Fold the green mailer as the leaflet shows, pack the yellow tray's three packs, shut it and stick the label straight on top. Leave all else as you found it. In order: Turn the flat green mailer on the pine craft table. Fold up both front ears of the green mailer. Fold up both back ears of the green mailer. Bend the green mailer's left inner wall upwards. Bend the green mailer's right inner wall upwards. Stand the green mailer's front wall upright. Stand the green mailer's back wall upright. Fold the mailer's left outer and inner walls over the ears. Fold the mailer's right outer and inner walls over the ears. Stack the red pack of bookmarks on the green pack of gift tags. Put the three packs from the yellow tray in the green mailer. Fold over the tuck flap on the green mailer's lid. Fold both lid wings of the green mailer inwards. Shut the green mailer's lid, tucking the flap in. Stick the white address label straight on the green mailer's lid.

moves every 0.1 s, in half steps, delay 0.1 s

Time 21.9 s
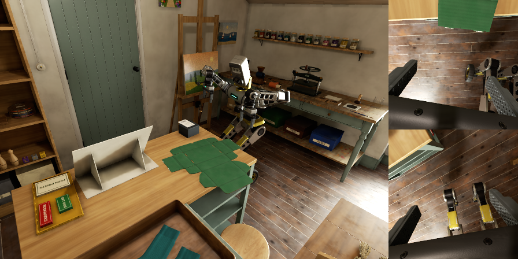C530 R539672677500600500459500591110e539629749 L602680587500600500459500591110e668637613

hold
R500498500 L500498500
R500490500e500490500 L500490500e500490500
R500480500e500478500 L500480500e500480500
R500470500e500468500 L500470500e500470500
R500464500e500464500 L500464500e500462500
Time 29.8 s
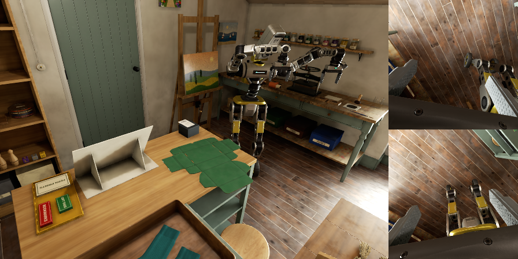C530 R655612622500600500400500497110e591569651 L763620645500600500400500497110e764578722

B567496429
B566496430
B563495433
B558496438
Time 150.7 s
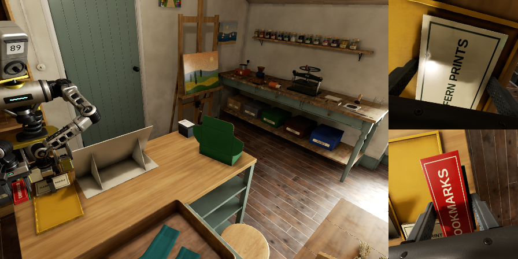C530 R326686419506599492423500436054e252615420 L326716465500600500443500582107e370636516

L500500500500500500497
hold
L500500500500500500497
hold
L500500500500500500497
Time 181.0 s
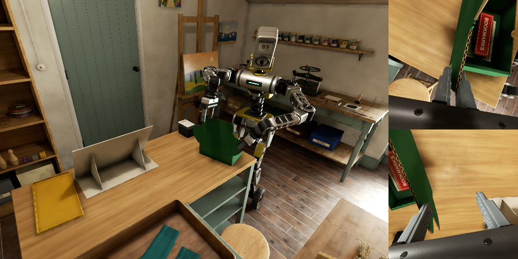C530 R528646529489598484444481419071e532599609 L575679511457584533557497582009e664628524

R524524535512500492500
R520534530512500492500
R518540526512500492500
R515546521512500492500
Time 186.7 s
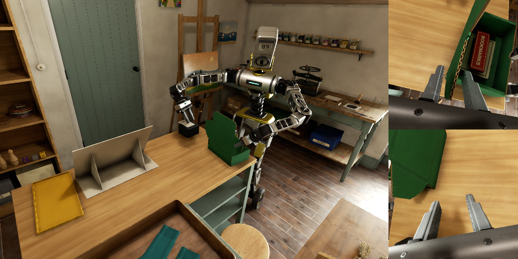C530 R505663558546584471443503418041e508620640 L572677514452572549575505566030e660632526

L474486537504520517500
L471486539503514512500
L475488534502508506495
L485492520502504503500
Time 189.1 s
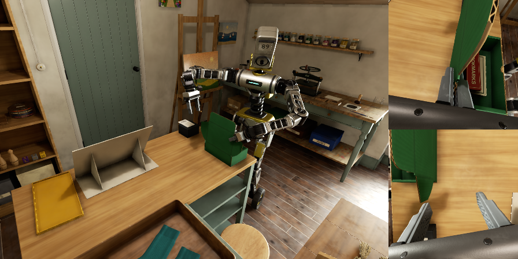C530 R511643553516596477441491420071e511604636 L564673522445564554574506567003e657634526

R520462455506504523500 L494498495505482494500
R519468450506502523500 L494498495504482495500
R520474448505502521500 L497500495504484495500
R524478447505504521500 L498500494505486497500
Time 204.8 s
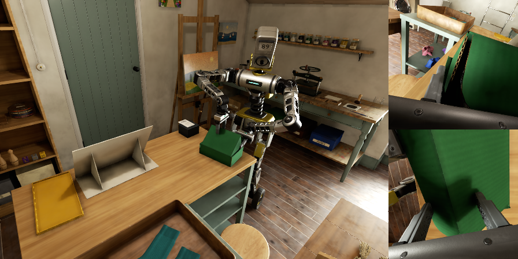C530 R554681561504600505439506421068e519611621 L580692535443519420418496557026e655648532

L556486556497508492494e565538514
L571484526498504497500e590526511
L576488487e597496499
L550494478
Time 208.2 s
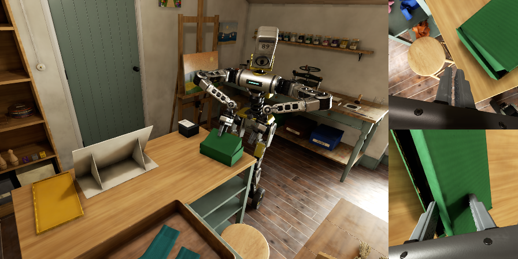C530 R555692561470587462446451431061e519612620 L593678522463590477501525597006e682610525

R512518518527500479500 L502492489508550463500
R515522519530500477500 L500492490510550464494
R513524515527500479500 L502494492511550463500
R508526509524500481500 L502494492510546464500
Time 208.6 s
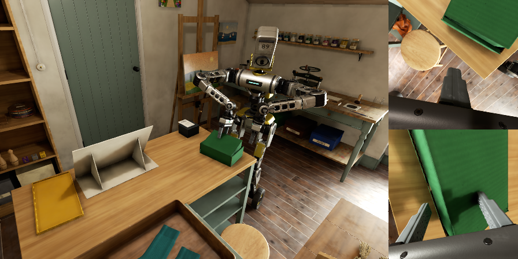C530 R558695564481595476441469425074e519614621 L593676519484599494541512590000e672606524

R505524504519500485500 L501496494505530479500
R502522503512500489500e504510495
R501518502507500495500
R500516500
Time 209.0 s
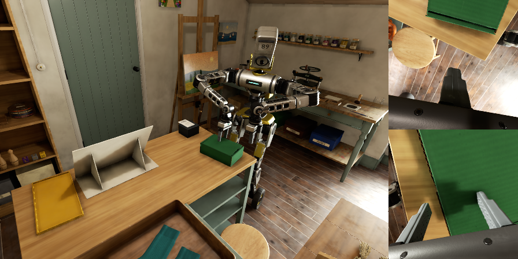C530 R559700565492599489439486422074e519617620 L593676518500600501562500579000e664606524

R500512500
hold
hold
hold
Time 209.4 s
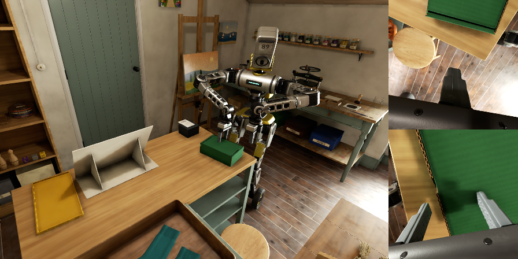C530 R559701565491599489439486422074e519617620 L593675518499600500562500579000e664606524

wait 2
L499502496499500498500
hold
L499500498
Le498492501
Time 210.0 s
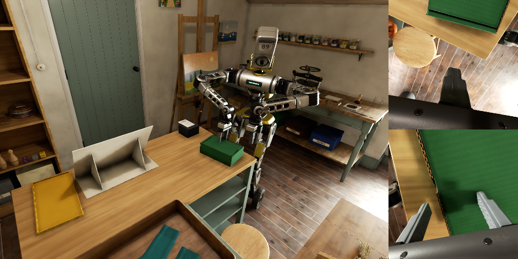C530 R559701565491599489439486422074e519617620 L594676518500600500561500579000e664606524

hold
hold
R500510500503498498500
Re496530508
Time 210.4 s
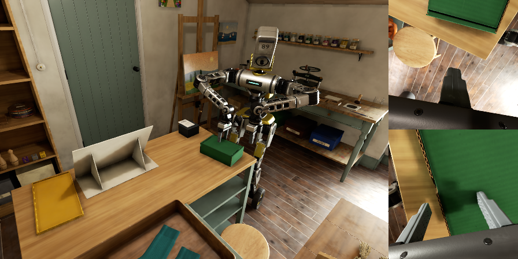C530 R559701565491599489439486422074e519617620 L594676518500600500562500579000e663605524

Re492560517
Re493568522
Re499570520
Re501572523
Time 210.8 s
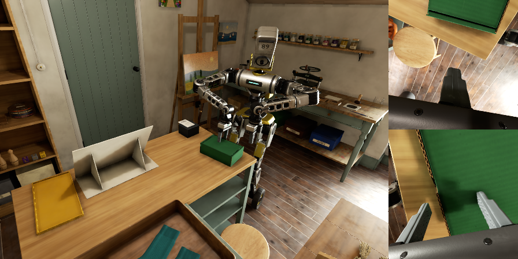C530 R559701565491599489439486422074e518626623 L593675518500600500562500579000e663604524

Re506570523
Re511566519
Re511556517
hold
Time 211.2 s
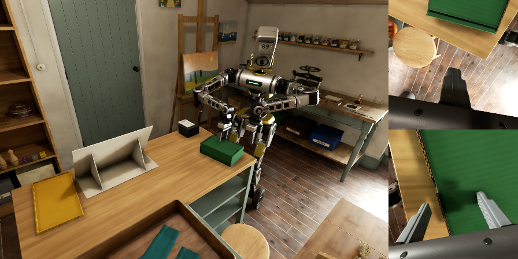C530 R559701565491599489439486422074e519642628 L593676518500600500562500579000e663605524

hold
hold
R500480500
R495450503500500500494
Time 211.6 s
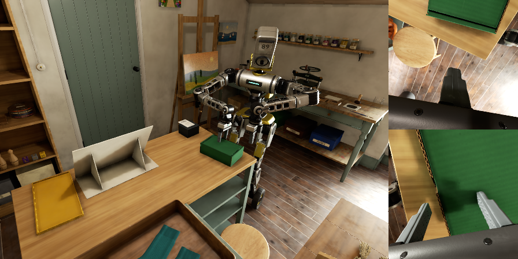C530 R559700566492599490439487422074e520642628 L593676518500600500562500579000e663605524

R466428521487496506500
R437428546475490513486
R414448559463488520500
R411468561456486525490
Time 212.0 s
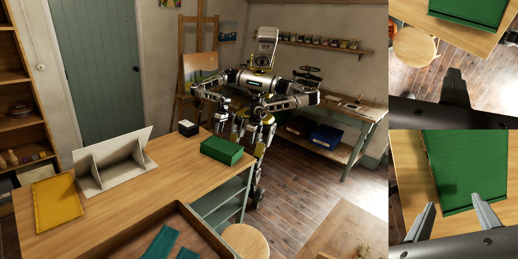C530 R547686574484595472446468422058e510635644 L593676518500600500562500579000e663605524

R411480561455484526500
R412486563454484524492
R411490568455480523500
R412490573459478521494
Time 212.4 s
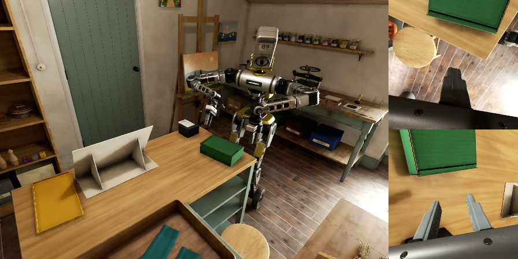C530 R528682587474575440464435433040e507630683 L593676518500600500562500579000e663605524

R415490578464474518500
R419492580470470516497
R424496584476466511500
R429498587481462508500
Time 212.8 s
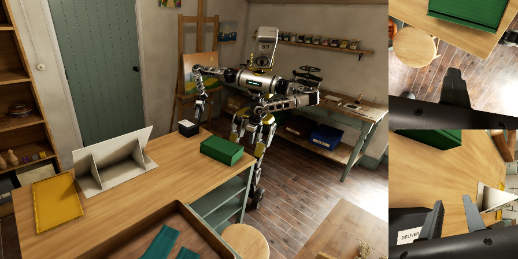C530 R513681602479558421484419444031e517618707 L593676518500600500562500579000e663605524

R434500591486458505500
R437502596491454501500
R438504601494450499500
R439502605499446498500
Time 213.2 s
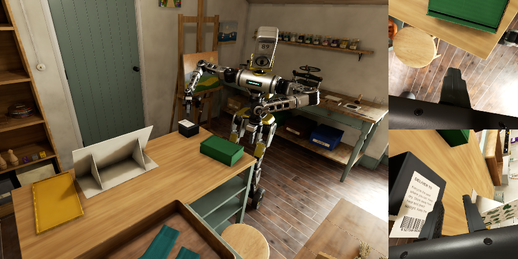C530 R496681626509550414506413450031e527611719 L593676518500600500562500579000e663605524

R440502604500448500500
R445504596500452500500
R450502583499456498500
R469500550499470498500
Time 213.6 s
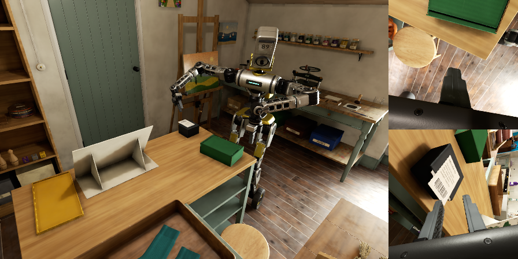C530 R485682646535550421521414454031e522614714 L593676518500600500562500579000e663605524

R489500515
hold
R502500496
hold
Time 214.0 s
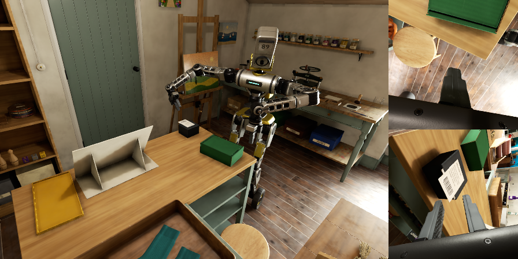C530 R482682650542550424525413457031e518617709 L593676518500600500562500579000e663605524

hold
hold
R502500499 L499500503
hold
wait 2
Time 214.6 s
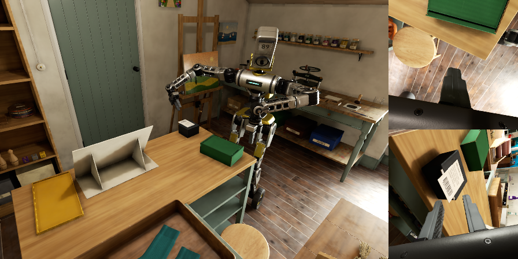C530 R483682650542550424525413457031e518617709 L593676518500600500562500579000e663605524

R503524483488500496500
R506548467476502493500
R508560458469502490500 L499500498
R509558460470502491500
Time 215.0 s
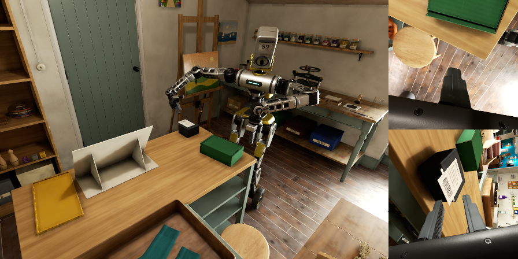C530 R483688645544539419521408467031e515621705 L593676518500600500562500579000e663605524

R514548454476502493500
R521538449483502492500
R521522452491500497500
R517510462
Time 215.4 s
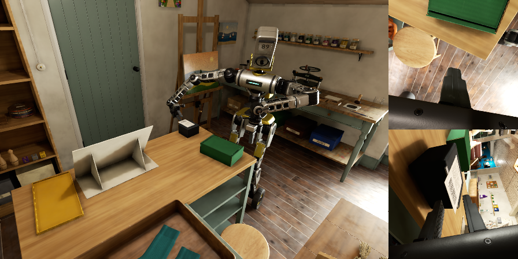C530 R487698635545522413515403483031e512633694 L593676518500600500562500579000e663605524

R511502478
hold
hold
hold
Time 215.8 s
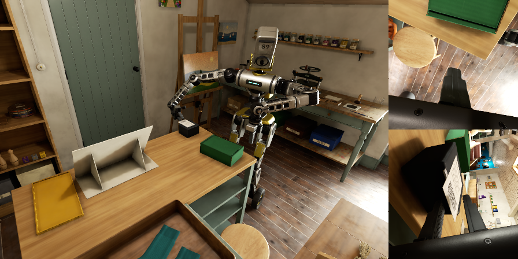C530 R489698631545522413516403483031e512634693 L593676518500600500562500579000e663605524

hold
hold
hold
R498500501
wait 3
R500502500500500500496
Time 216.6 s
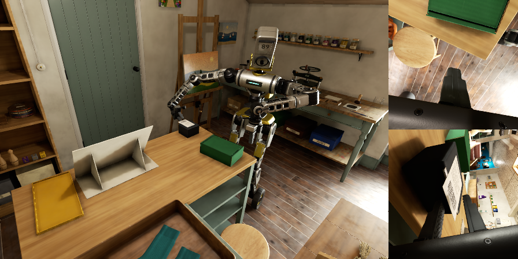C530 R489698631545522413516403483031e512634693 L593676518500600500562500579000e663605524

hold
R500500500500500500496
hold
R500500500500500500496
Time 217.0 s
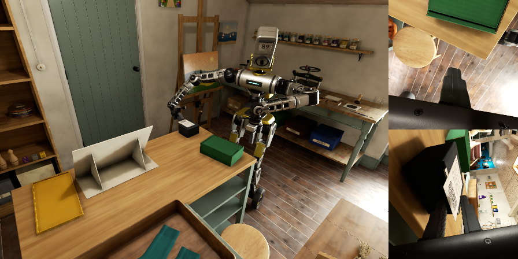C530 R489699631545522413516403483023e512634693 L593676518500600500562500579000e663605524

R500500500
R500500500500500500496
hold
R500500500500500500496
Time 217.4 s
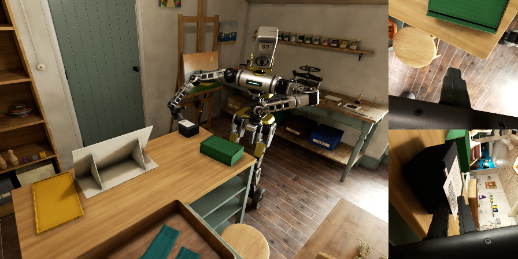C530 R489699631545522413516403483015e512634693 L593676518500600500562500579000e663605524

hold
R500500500500500500497
hold
R500500500500500500497
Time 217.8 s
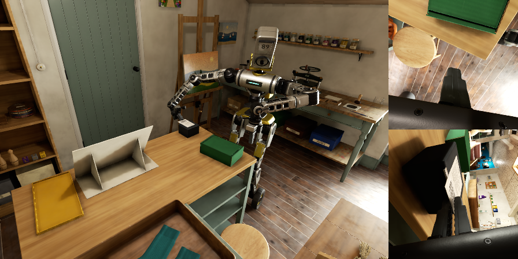C530 R489699631545522413516403483006e512634693 L593676518500600500562500579000e663605524

hold
hold
hold
hold
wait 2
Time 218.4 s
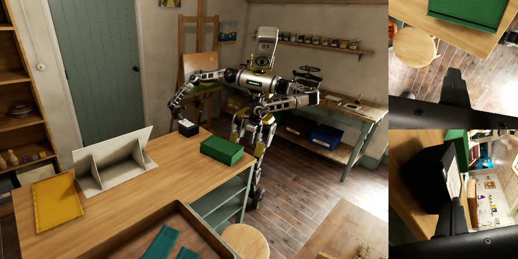C530 R489698631545521413515402484000e512634693 L593676518500600500562500579000e663605524

hold
Re507508510
L500500500
Re508514512
Re512514514
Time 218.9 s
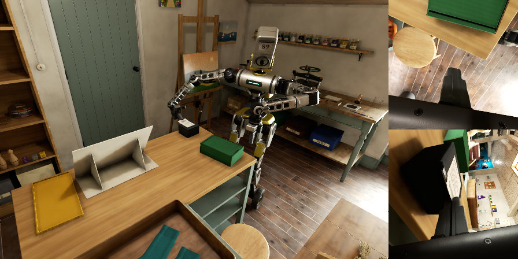C530 R489698631545521413515402484000e513636695 L593676518500600500562500579000e663605524

Re512514514
hold
Re510514510
hold
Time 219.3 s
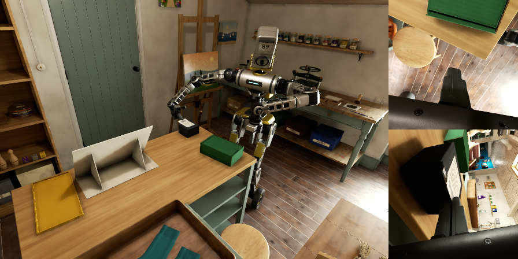C530 R489698631545521413515402484000e515639697 L594676518500600500562500579000e663604524

Re512516511
Re513518513
Re514520510
Re513518508
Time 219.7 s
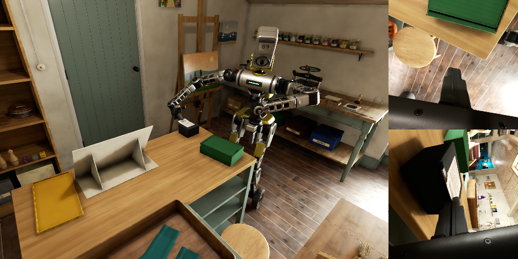C530 R489698631545521413515402484000e517642699 L593675518500600500562500579000e663605524

Re513520508
Re515520507
Re516522506
Re516524506
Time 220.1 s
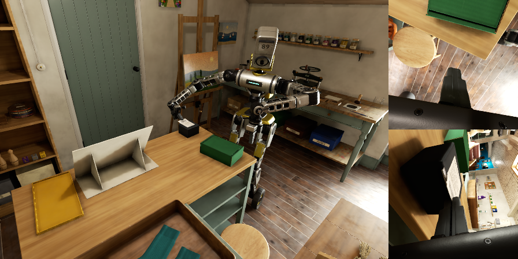C530 R489698631545521413515402484000e520647700 L593675518500600500562500579000e663604524

Re518526505
Re518526502
Re519528499
Re521530498
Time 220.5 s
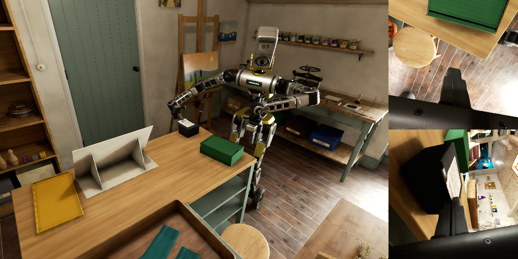C530 R489698631545521413515402484000e523651700 L593675518500600500562500579000e663604524

Re519530496
R498500504
R492490510e505502504
R489480515
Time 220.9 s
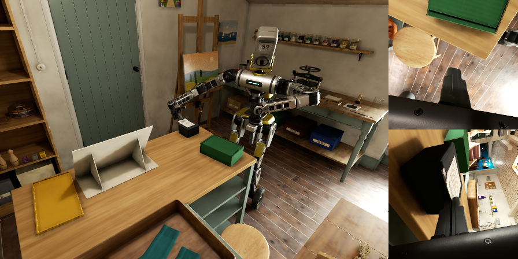C530 R488697631545522413515403483000e526656700 L594676518500600500561500579000e664605524

R485476517500502500500
R478458525
R462426540
R468416534500506500500
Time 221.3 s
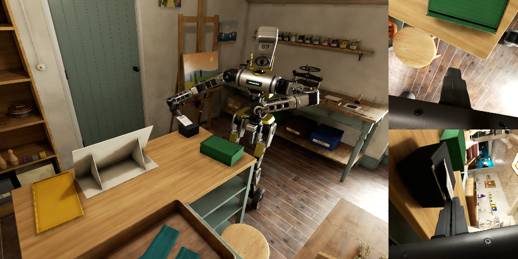C530 R483687638544522413515403483000e524650703 L593676518500600500562500579000e663604524

R493430507500514500500e522466553
R516444484500520500500
R533460460498528501500
R548476443497534499500
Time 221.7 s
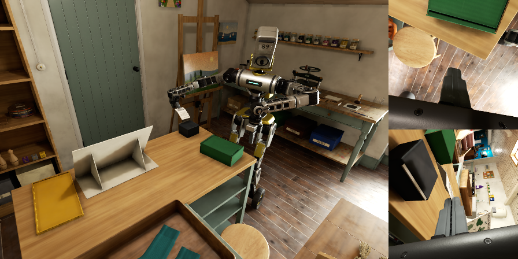C530 R485674635531522408513403481000e531645715 L593676518500600500562500579000e663604524

R557484432499540498500
R560488421500544500500
R563490415500544500500
R562492417498542501500
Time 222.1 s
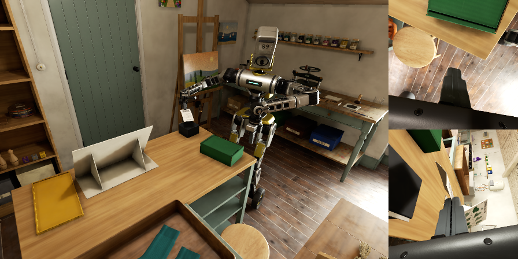C530 R497671618501522402506403478000e545647724 L593676518500600500562500579000e663604524

R558496422498540501500
R554498429497536499500
R551498436497532499500e435462476
R546500444497532499500e427478458
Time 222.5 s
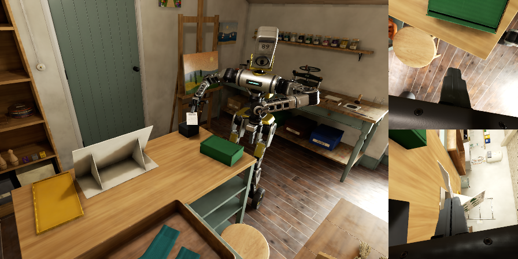C530 R509670603475520405500402479000e538641723 L593676518500600500562500579000e663604524

R540502453500530500500e449516450
R538502460501528502500e486564451
R539504458501526502500e517602447
R548508453502528499500e539628430
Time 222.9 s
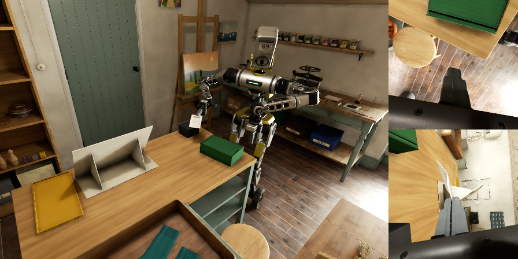C530 R517671594457520412497402479000e532646715 L593675518500600500562500579000e663604524

R562510445501534497500e548636397
R572512439500540500500e554628366
R580516436500542500500e559606341
R587520433500542500500e568580334
